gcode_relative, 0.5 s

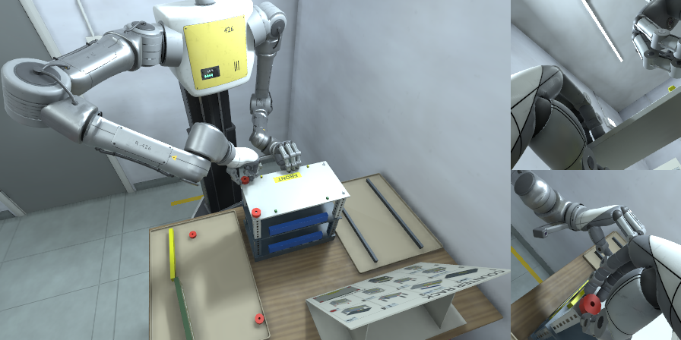R 492 -115 276, 0 -1 -100, -5 100 -1, 22, tips 15 31 133, 26 69 135, 7 70 135, -11 47 60. L 535 32 271, 97 -24 -10, -9 3 -100, 25, tips 11 -2 133, 22 -42 120, 5 -43 116, -11 -41 113. Base. Camera 1000 -354 871, -62 34 -71, 50 87 -2

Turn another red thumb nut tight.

T1 G91 G1 X0.4 Y1.2 Z1.8 A0.2 B0.1 C53.7 S32.2
T1 M100 (thumb) -1.0 -4.4 0.8
T1 M100 (index) -0.2 6.4 0.1
T1 M100 (middle) 0.0 5.6 0.3
T1 M100 (ring) 0.0 -2.8 9.2
T2 G91 G1 X0.3 Y0.1 Z-0.2 A0.0 B0.0 C0.0 S24.2
T2 M100 (ring) 0.0 0.4 2.6
